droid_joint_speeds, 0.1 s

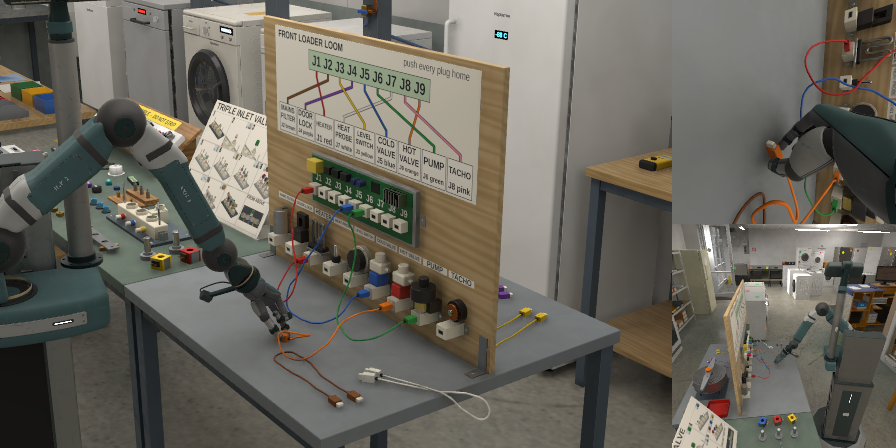R joints -90 44 111 -15 -60, 82 576 20, 52 28 -81, -69 70 -20, 8, tips 15 31 124, 16 63 125, 6 44 75. Torso joints 668. Base. Camera 2051 -31 995, -88 33 -33, 35 94 -1

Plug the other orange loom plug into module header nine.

[-0.02, 0.19, 0.38, -1.32, -0.24, 0.92, 0.000, 0.000, 0.000, 0.000, 0.000, 0.000, 0.000, 0.000, 0.000, 0.000, 0.000, 0.000, 0.00]
